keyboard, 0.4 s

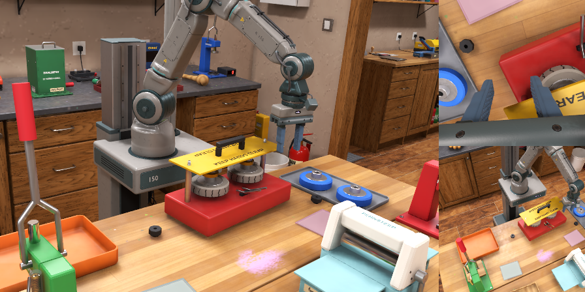R 221 422 1228, 1 100 0, -89 1 -46, 46. Base. Camera 599, 2 33 94, 100 -7 0

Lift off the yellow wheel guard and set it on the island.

> a38 r21 s9 e16
